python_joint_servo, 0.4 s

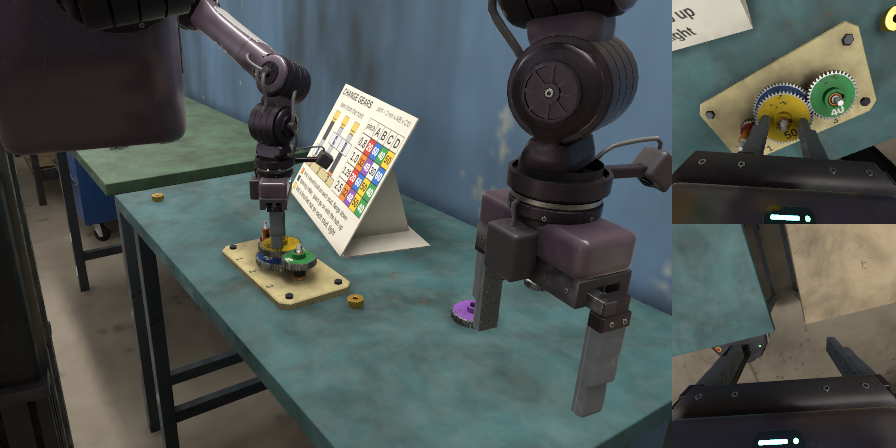R joints 9 112 -26 121 -65 10 117, 330 -438 1090, 0 0 -100, 0 -100 0, 110. L joints 74 58 -110 120 -64 -24 125, 324 216 929, 1 0 -100, -39 -92 0, 38. Torso joints 881. Base. Camera 32 -747 1362, 36 85 -38, 92 -39 0
right.servo_j([0.162, 1.950, -0.450, 2.120, -1.143, 0.181, 2.043])
right.gripper.move(0.110)
left.servo_j([1.299, 1.011, -1.921, 2.101, -1.116, -0.415, 2.185])
left.gripper.move(0.038)
torso.move(0.881)
base.move(0.000, 0.000, 0.000)

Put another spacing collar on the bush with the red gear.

left.servo_j([1.337, 1.037, -1.894, 2.146, -1.172, -0.385, 2.211])
